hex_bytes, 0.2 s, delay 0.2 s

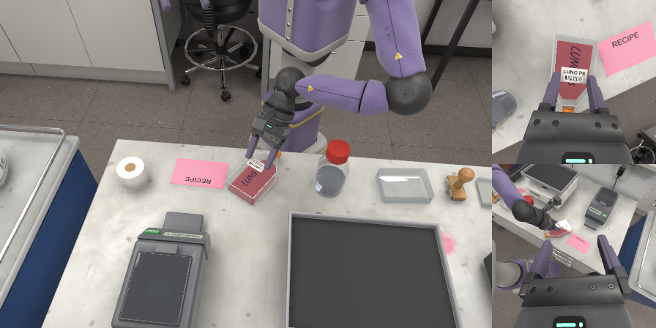R -115 391 693, 32 45 -83, -87 -20 -45, 68. L 30 662 528, -34 83 -45, -80 -1 60, 40. Camera 733, 0 79 61, 100 0 0

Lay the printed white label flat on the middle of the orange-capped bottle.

80080080080080080000080080080080080080074C
